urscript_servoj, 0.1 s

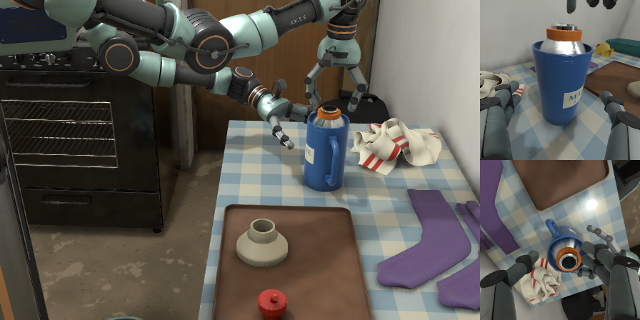R joints 54 -15 51 -9 -107 -130, 643 -97 231, -2 -1 -100, -76 65 1, 65, tips 0 -42 145, 12 41 147, -12 41 146. L joints 20 -6 57 72 -54 -4, 623 -11 111, 49 -82 -29, -86 -51 0, 124, tips 0 72 145, 12 -70 147, -12 -70 147. Torso joints 842. Base. Camera 135 -1145 741, 23 83 -50, 96 -27 0
servoj([0.9351, -0.2626, 0.8940, -0.1624, -1.8597, -2.2697]) # right
rq_move(123) # right
set_thumb([0.000, -0.042, 0.145]) # right
set_index([0.012, 0.041, 0.147]) # right
set_middle([-0.012, 0.041, 0.146]) # right
servoj([0.3421, -0.1121, 0.9981, 1.2623, -0.9347, -0.0741]) # left
rq_move(3) # left
set_thumb([0.000, 0.072, 0.145]) # left
set_index([0.012, -0.070, 0.147]) # left
set_middle([-0.012, -0.070, 0.147]) # left
set_torso([0.842])
set_base([0.000, 0.000, 0.0000])

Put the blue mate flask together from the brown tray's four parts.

servoj([0.8158, -0.1830, 1.1098, -0.1374, -1.9496, -2.3186]) # right
rq_move(122) # right
set_thumb([0.000, -0.043, 0.145]) # right
servoj([0.4085, -0.1421, 0.8743, 1.2740, -0.8942, -0.1341]) # left
rq_move(4) # left
set_thumb([0.000, 0.071, 0.145]) # left
set_base([0.000, 0.000, 0.0003])
